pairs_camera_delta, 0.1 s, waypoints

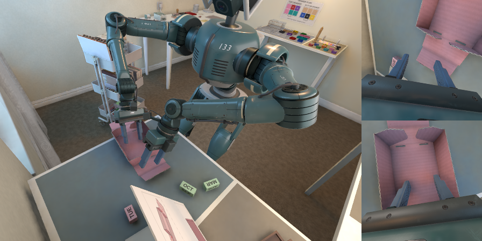R -194 74 745, 10 98 14, -75 17 -64, 53. L -103 140 618, -45 84 31, 59 2 80, 58. Base. Camera 1375, 9 -74 -67

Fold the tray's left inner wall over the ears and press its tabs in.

R: position x=+14 y=+13 z=-5 rotation rx=+2.1 ry=-0.2 rz=-0.4 grip=+1 | L: position x=+4 y=+5 z=-7 rotation rx=+0.0 ry=+0.6 rz=+0.5 | base forward=-1 left=+0 turn_left=+0.0
